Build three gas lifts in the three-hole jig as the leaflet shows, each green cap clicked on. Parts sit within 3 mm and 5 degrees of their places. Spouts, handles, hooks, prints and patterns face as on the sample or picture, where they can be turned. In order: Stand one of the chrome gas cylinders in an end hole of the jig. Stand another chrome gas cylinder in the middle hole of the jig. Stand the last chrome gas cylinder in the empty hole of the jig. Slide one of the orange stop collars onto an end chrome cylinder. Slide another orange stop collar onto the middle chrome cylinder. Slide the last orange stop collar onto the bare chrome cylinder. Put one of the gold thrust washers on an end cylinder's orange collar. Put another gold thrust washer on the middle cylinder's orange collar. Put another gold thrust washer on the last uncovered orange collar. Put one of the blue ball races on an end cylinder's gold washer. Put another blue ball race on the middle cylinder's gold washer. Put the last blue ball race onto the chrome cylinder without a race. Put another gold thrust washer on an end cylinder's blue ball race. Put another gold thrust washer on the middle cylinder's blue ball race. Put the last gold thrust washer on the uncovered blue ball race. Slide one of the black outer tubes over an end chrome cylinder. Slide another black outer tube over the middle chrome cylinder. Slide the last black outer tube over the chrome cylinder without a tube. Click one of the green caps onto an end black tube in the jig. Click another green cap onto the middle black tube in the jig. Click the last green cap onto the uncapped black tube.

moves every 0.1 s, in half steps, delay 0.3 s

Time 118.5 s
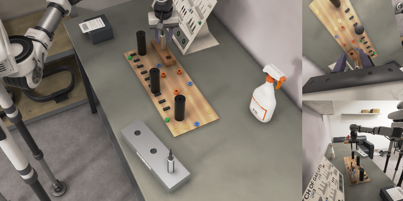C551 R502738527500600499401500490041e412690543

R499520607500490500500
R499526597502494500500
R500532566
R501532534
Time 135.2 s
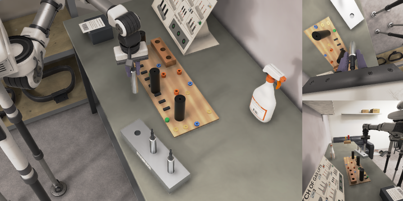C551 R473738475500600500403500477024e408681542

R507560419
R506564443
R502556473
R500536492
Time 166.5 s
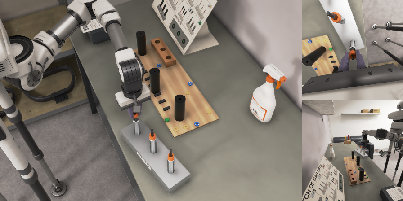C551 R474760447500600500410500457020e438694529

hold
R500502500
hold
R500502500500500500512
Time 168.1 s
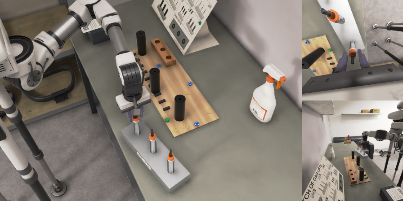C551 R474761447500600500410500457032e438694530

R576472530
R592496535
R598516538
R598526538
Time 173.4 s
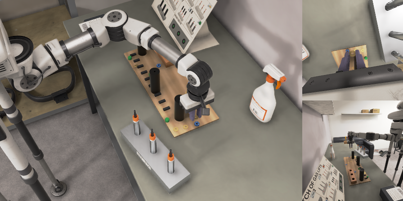C551 R526760441500600500410500457019e460700503

R448448413
R449452415
R449462417
R458482431
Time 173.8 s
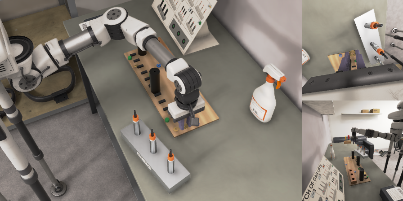C551 R516749425500600500410500457019e462695498

R474508455
R487518478
hold
hold
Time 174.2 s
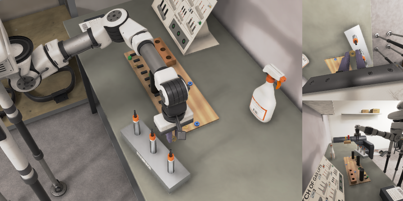C551 R505742406500600500410500457019e465690487

hold
hold
hold
hold
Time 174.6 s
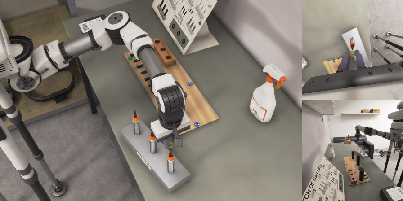C551 R504744405500600500410500457019e465690487

hold
R502518500
R502536500
R500542500
R500538500
R500532500
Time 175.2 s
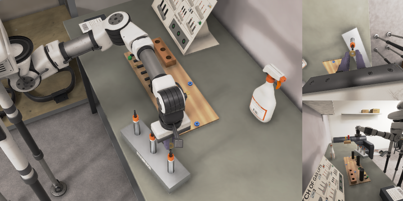C551 R504747405500600500410500457019e465692487

R500528500
R500522500
R500518500
R500510500
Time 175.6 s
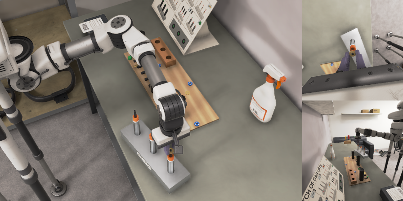C551 R504755405500600500410500457019e466696487

hold
hold
R500502500500500500513
hold
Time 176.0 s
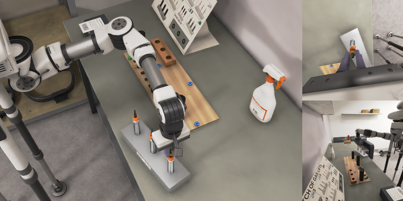C551 R504757405500600500410500457019e466697487

hold
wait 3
R500488500
R500470500
R503454516
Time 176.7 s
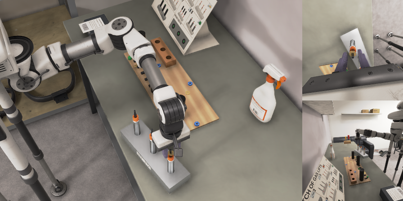C551 R504757405500600500410500457032e466697487

R509446541
R518454572
R523474595
R525492607
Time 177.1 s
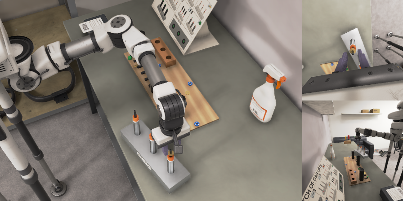C551 R505750407500600500410500457032e465693490

R526504611
R527514613
R524520611
R524522609
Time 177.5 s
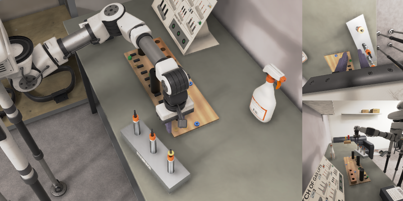C551 R509745427500600500410500457032e458692505

R526524609
R526528609
R525532607
R525538605
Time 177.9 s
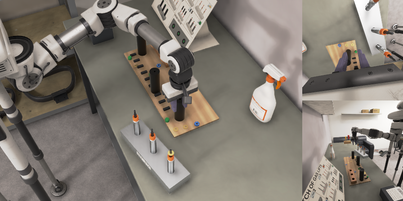C551 R515749451500600500410500457032e450695517

R525544603
R524552599
R523560595
R521570586
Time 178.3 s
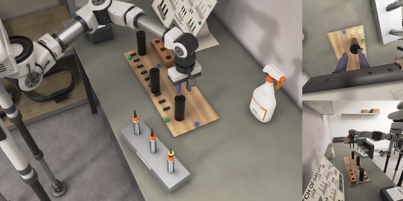C551 R520757474500600500410500457032e444700526

R519582576
R515590560
R510598545
R506588527
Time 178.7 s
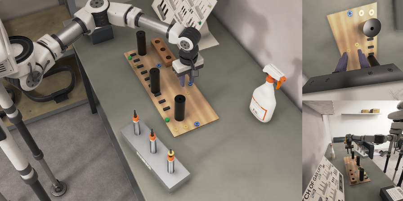C551 R524768492500600500410500457032e441706529

R505568511
R502540502
hold
R500502500
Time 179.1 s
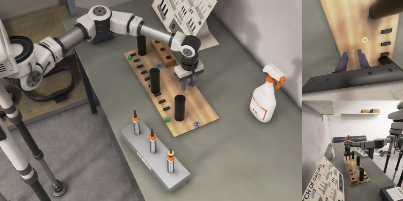C551 R527790503500600500410500457032e441718529

hold
hold
hold
hold
